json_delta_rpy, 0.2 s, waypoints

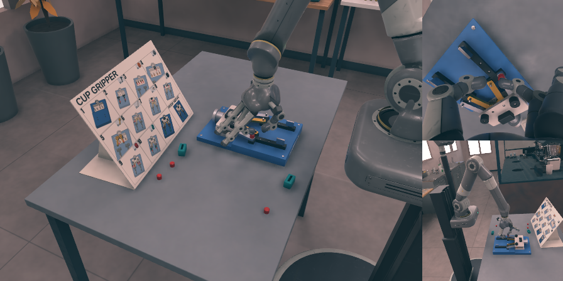R 434 -81 67, 0 -1 -100, 72 70 0, 22, tips 0 -24 157, 30 125 157, 0 21 158, -30 123 158. Base. Camera 183 821 750, 33 -72 -61, -91 -42 0

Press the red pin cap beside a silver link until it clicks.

{"arm": {"position": {"x": -0.9, "y": -0.4, "z": -6.1}, "rotation": {"roll": 0.0, "pitch": 0.1, "yaw": 0.0}, "grip": 0.15, "thumb": {"thumb_x": 0.0, "thumb_y": 0.1, "thumb_z": -0.1}, "middle": {"middle_x": 0.0, "middle_y": 1.0, "middle_z": 1.3}, "ring": {"ring_x": 0.0, "ring_y": 1.6, "ring_z": -1.5}}}
